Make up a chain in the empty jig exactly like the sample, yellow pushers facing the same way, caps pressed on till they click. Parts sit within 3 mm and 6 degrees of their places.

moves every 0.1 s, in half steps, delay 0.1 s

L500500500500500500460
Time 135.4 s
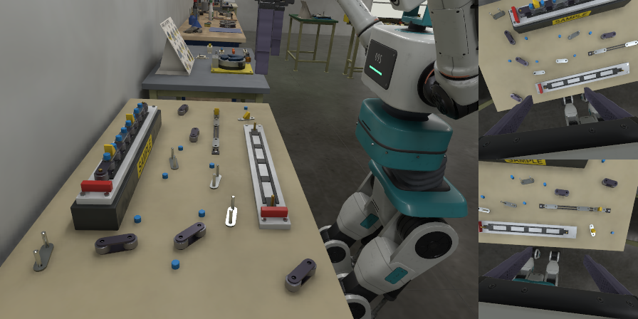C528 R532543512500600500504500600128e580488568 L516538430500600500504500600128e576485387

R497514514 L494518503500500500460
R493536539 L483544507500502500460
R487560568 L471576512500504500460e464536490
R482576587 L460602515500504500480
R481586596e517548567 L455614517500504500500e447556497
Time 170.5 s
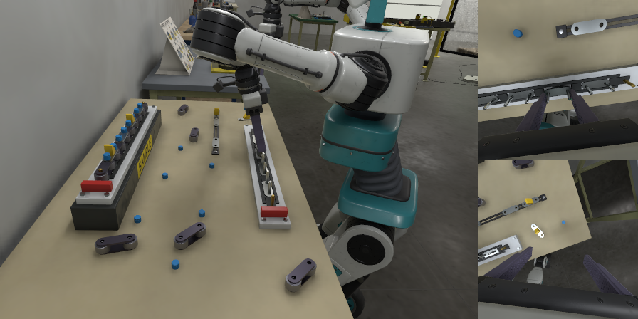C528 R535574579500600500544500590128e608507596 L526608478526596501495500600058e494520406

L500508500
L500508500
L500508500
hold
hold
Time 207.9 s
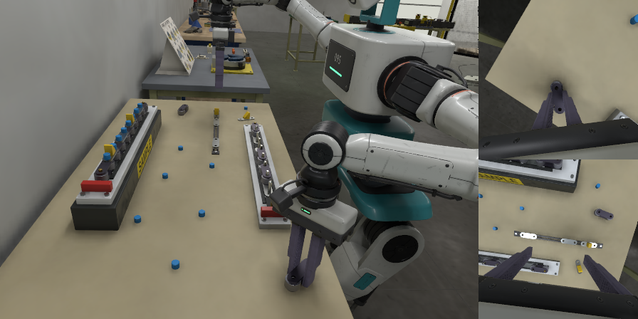C528 R490574530500600500495500600128e546507581 L537617358500600499426500568022e608547331

hold
hold
hold
L501500498
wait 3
L499474502
L494452511500496500500
L482450538500484500500
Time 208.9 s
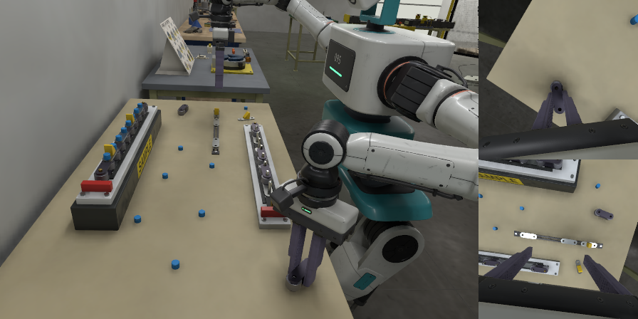C528 R490574530500600500495500600128e545507581 L537613358499600499426500567022e607547331

L470456566501472498500
L458458589500462500500
L452458606502456501500
L453458613502454501500e383440516
L459458614502454501500e385436530
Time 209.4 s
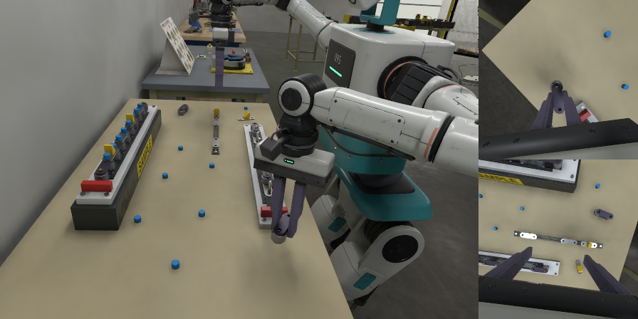C528 R490574530500600500495500600128e545507581 L529603377500600499410501544022e587538331

L480458616502452501500e399442538
L503462616502454501500e413450542
L518482600502462501500e430458543
L525508578502472501500e448474534
L517534545503482499500e467498519
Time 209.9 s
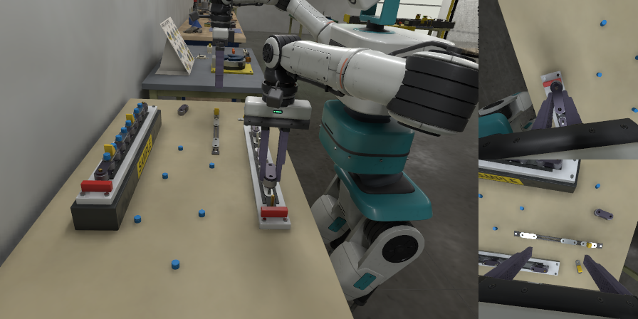C528 R490574530500600500495500600128e545507581 L526593408500600498400500503022e559523342

L507550517e484514505
L501534503
L500510500502500501500
hold
hold
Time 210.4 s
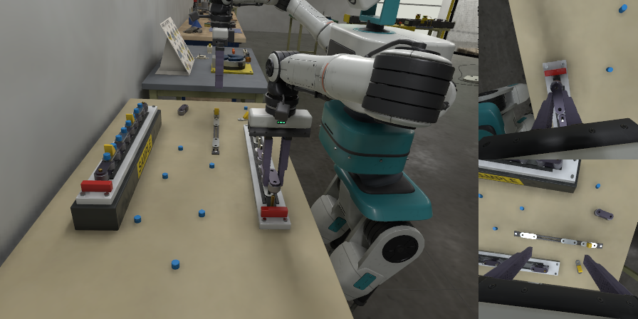C528 R490574530500600500495500600128e545507581 L528602414500600500400500495022e554524345

hold
L499500502
L500502504
L501506503
L500508500
L500510500
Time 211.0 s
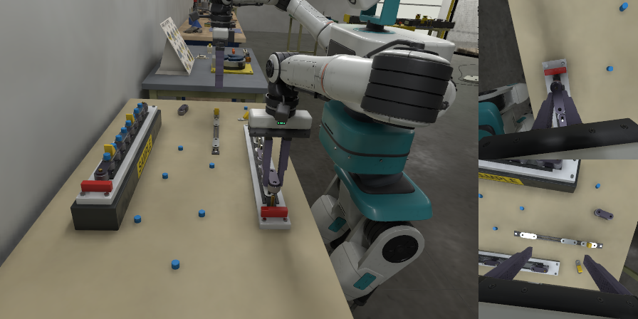C528 R490574530500600500495500600128e546507581 L528603415500600500400500495022e554524345

L500510500
L500508500
L500508500
L500510500
L500510500
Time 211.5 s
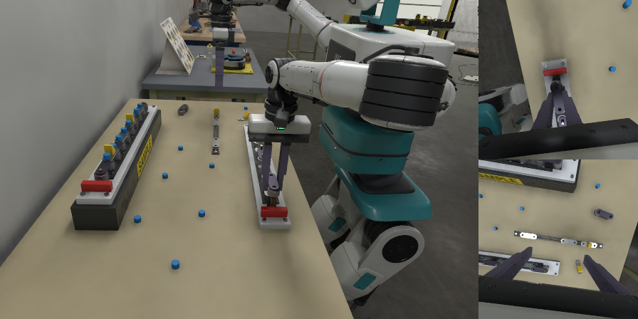C528 R490574530500600500495500600128e546507581 L528605414500600500400500495022e553525345

L500510500
L500508500
L500508500
L500508500
L500510500
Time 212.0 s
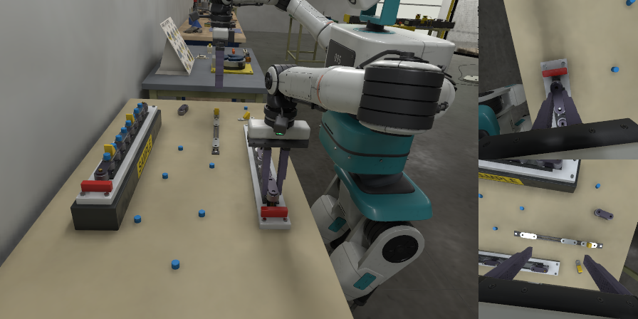C528 R490574530500600500495500600128e546507581 L528609414500600500400500495022e553527345

L500510500
L500508500
L500508500
L502510501
L500508500
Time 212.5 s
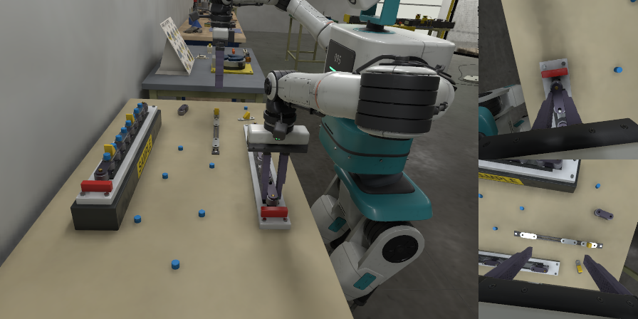C528 R490574530500600500495500600128e546507581 L528611414500600500400500495022e552528345

L500504500
hold
L500502500500502500500
hold
L500498500500500500500
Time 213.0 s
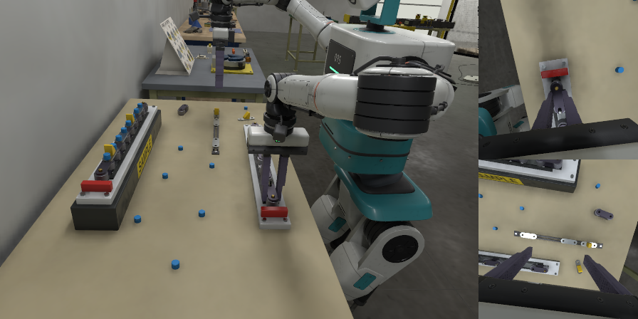C528 R490574530500600500495500600128e546507581 L528612414500600499400500496022e552528345

hold
hold
hold
L500500500500500500510
L500500500500500500507
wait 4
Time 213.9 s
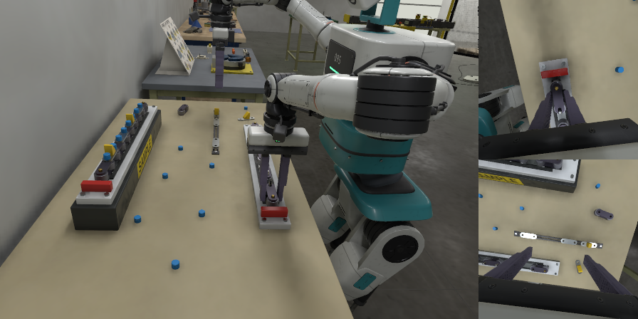C528 R490574530500600500495500600128e546507581 L528612414500600499400500496029e552528345

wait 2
R488510514500516500460 L500468500
R474522529500536500460 L498434495
R463532541500552500460 L494416468
R454538550500562500500e487526504 L488412437
R450540553500568500460e485530503 L484414413
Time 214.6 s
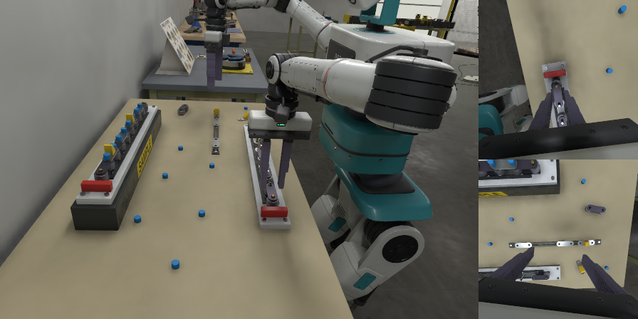C528 R484580538500600500526500597097e544511582 L527597409500600499400500496029e561524341

R449542555502570501460 L483416399
R449542555501568503460 L482420396
R447540554501568503462e480532499 L484428401
R449542555502568501500 L486452427498500499500
R449542555500568500500 L491478457
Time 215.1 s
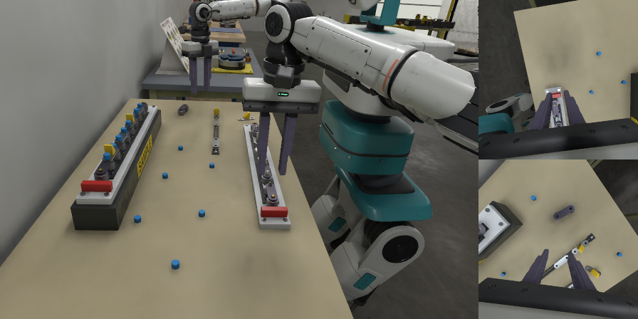C528 R470591553500600500581500559048e538519581 L522576383500600501400500496029e576527334

R447542554500568500500 L496494478
R450540553501568503500
R452538549501564503500
R456536545502556501500
R468538531502538501500
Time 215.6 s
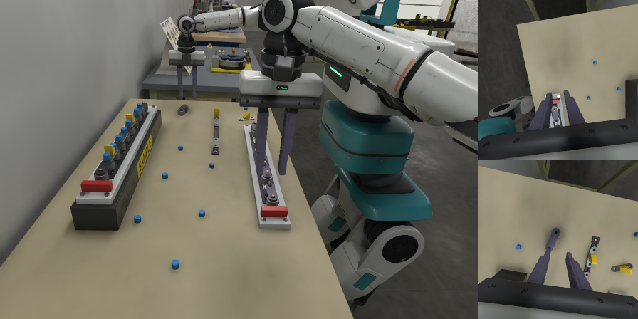C528 R457601567501600499600499504038e531525575 L521574379500600500400500496029e577528334

R483538516501520503500
R493522505501508503500
hold
L500500500
hold
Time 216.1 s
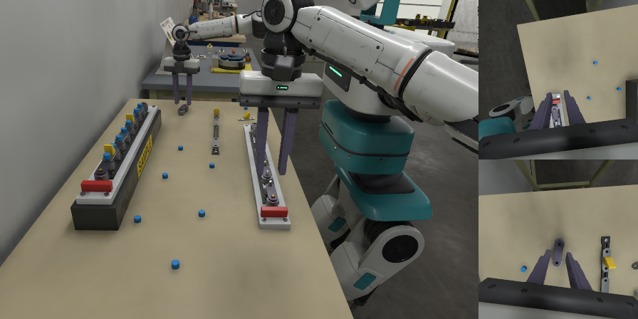C528 R453609571500600500599500484038e527530572 L521574379500600500400500496029e577528334

R500502500
R500516500
R500530500
R500536500500498500500
R500532500
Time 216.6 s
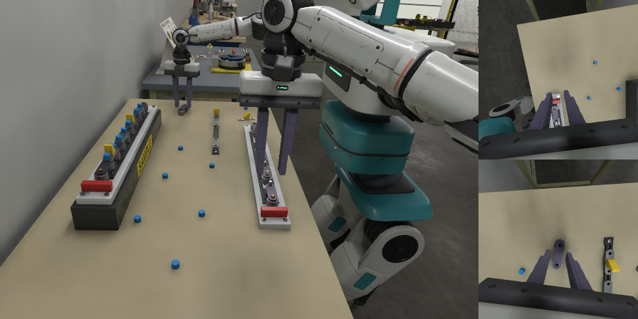C528 R453614571500600500599500485038e527533572 L521574379500600500400500496029e577528334

R500522500
R500510500
hold
hold
R500500500500500500471
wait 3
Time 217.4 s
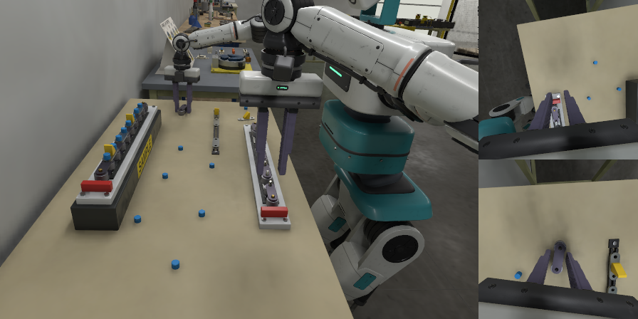C528 R453617571500600500599500485038e526534572 L521574379500600500400500496029e577528334

hold
hold
hold
hold
R502478496
R508458489
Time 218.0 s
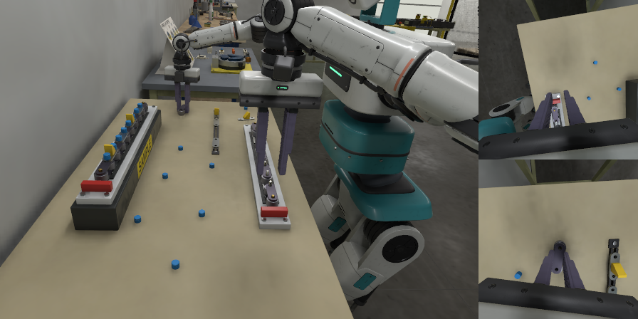C528 R453617571500600500599500485022e526534572 L521574379500600500400500496029e577528334

R528458467500498500500
R550472447500496500500
R567480427500494500500
R580482411498494499500
R585480407498494499500
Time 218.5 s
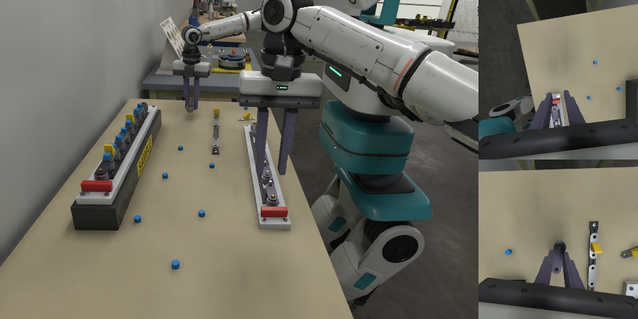C528 R467608554499600501599501489022e536524581 L521574379500600500400500496029e577528334

R587480406499494497500
R587482406499494497500
R586482405499494497500
R586482405497492496500
R586482405499492497500e492474480
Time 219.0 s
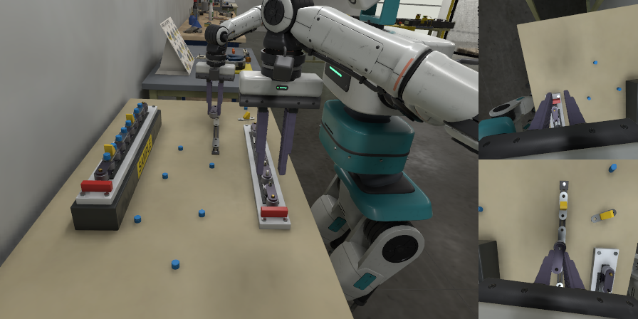C528 R491603528499600500600501496022e540519583 L521574379500600500400500496029e577527334

R586482405498494499500e486468470
R586482405498494499500e481468463
R584482404499492497500e473468452
R583482406499494497500e470468441
R577484414498494499500e473470439
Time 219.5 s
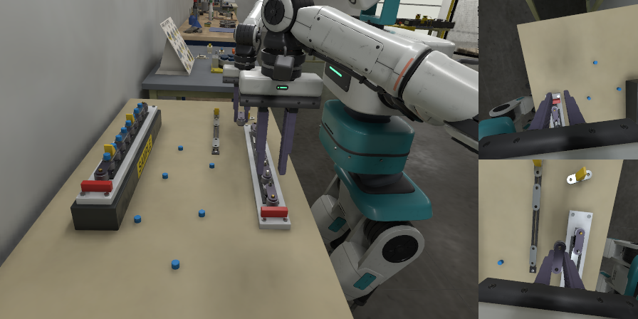C528 R514598502499600501600501502022e534509571 L521574379500600499400500496029e577527334

R565492428498494499500e478476443
R540512453e480492456
R520528474e481506472
R508522489e489508487
hold
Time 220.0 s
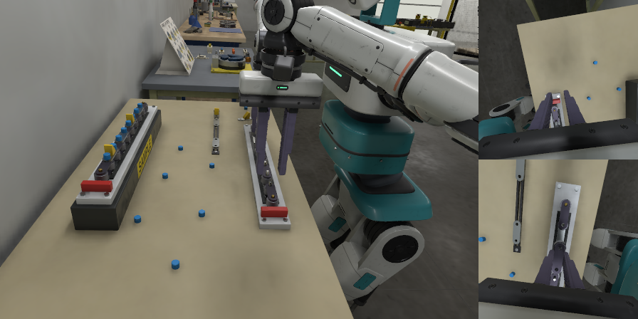C528 R524601490499600500600501505022e529507561 L521574379500600499400500496029e577528334

hold
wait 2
R499500502500498500500
R499504502499498497500
R499506502
R500508500
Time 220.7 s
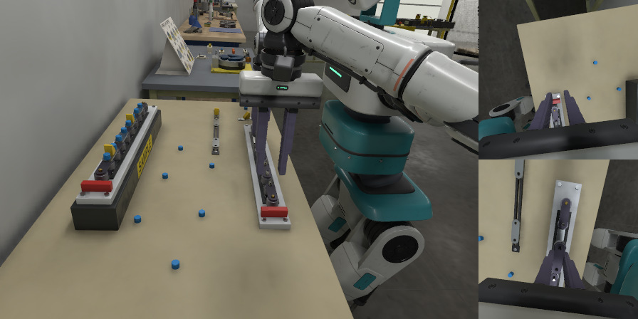C528 R524602490500600500600500505022e529508561 L521574379500600500400500496029e577528334

R500508500
R500508500
R500510500
R500510500
R500508500
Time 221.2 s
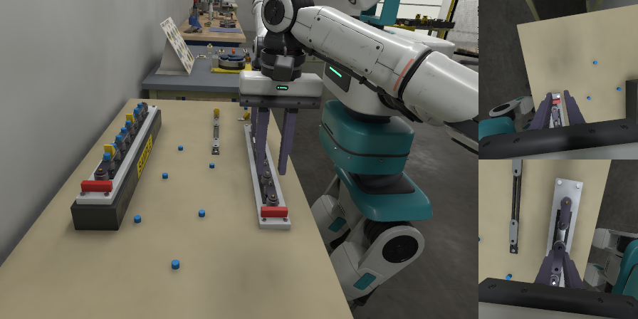C528 R524605491501600499600499505022e527510560 L521574379500600500400500496029e577528334

R500508500
R500508500
R500508500
R500508500
R500510500
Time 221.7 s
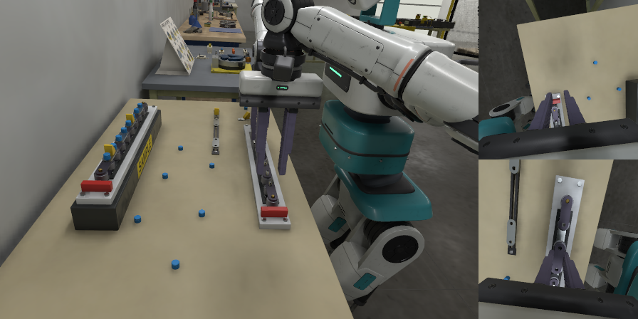C528 R524608491501600500600499505022e526511560 L521574379500600500400500496029e577528334

R500510500
R500508500
R500508500
R500508500
R500508500
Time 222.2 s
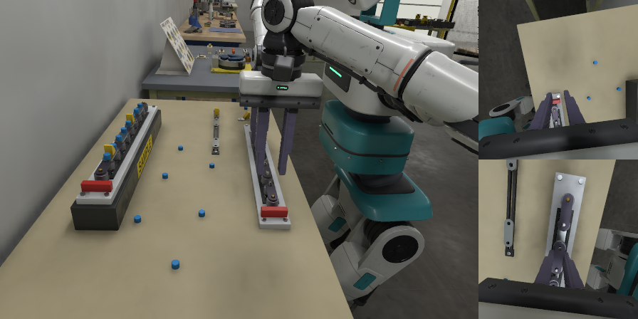C528 R524611490501600499600499505022e526512559 L521574379500600500400500496029e577528334

R500508500
hold
hold
R500502500500500500510
R500502500500500500507
hold
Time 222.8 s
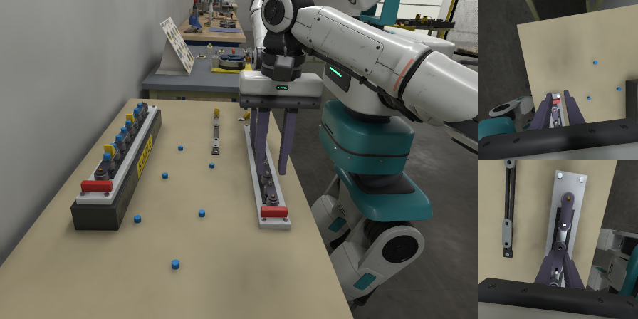C528 R524612490501600500600499505022e525513559 L521574379500600500400500496029e577528334

hold
hold
hold
hold
hold
R500472500
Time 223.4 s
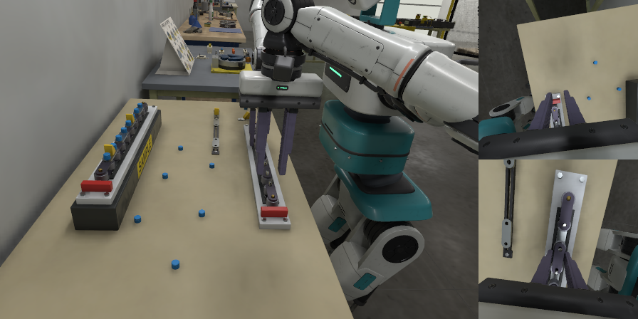C528 R524612490501600500600499505029e525513559 L521574379500600500400500496029e577528334

R497442501e520468513
R486426502
R468424506500500500509
R440452512
R413486516
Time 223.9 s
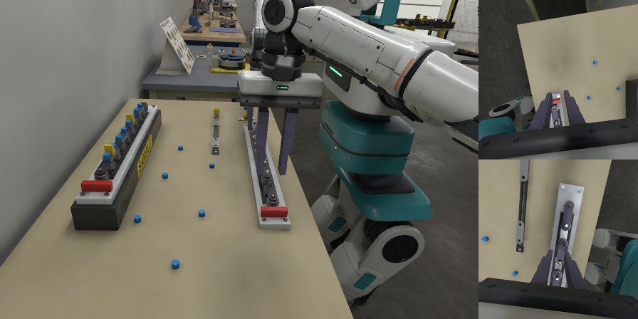C528 R520597491500600499600500505029e530507562 L521574379500600500400500496029e577528334

R398512519e485522494
R395524520e481524488
R410540516
R433556512
R461562507501500503500
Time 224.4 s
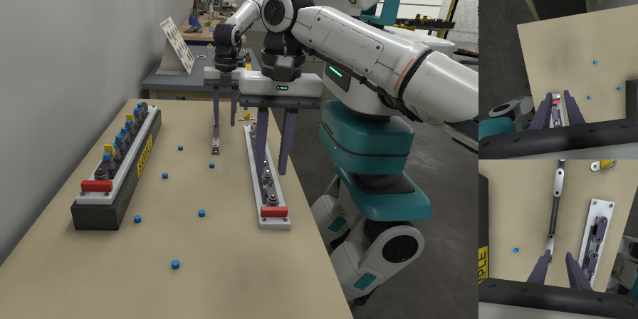C528 R493602496502600499600499505038e525516561 L521574379500600499400500496029e577528334

R486556502
R498534499
hold
hold
hold
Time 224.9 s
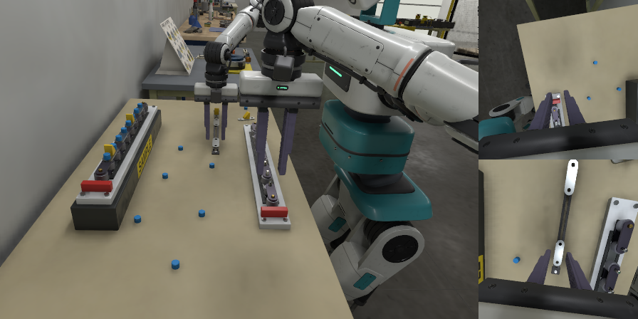C528 R490611497501600500600499505038e523519560 L521574379500600500400500496029e577528334

R502518501
R502532501501502503500
R500526500
R500512500500500500500
hold
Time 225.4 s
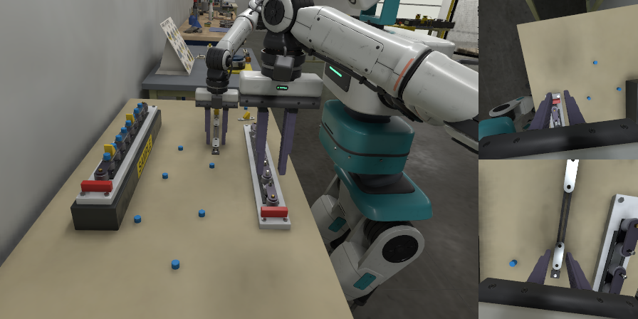C528 R490616497499600500600500505038e522522559 L521574379500600500400500496029e577528334

hold
R500498500500500500472
hold
R500500500
hold
hold
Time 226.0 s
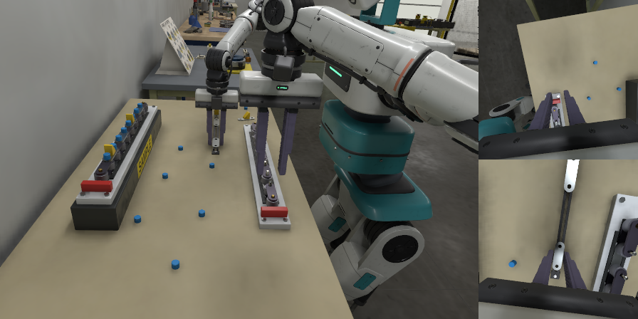C528 R490616497500600500600500505021e522522559 L521574379500600500400500496029e577528334

hold
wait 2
R505484496
R512466486
R526462466e501470480
R545470444
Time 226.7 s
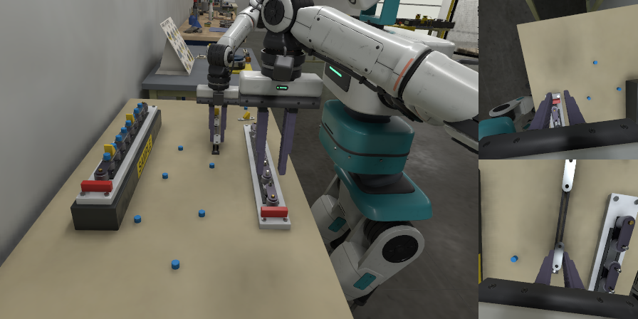C528 R493611493500600500600500505021e522518558 L521574380500600499400500496029e577527334

R560468428
R568464416
R573462412
R573462412
R570462413e504468423
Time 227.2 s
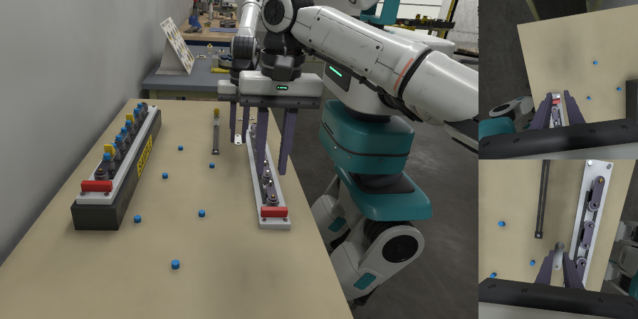C528 R510602473499600501600501505021e521511545 L521574379500600499400500496029e577527334

R568466416e508470423
R560482428
R547500444
R528526467
R511542488
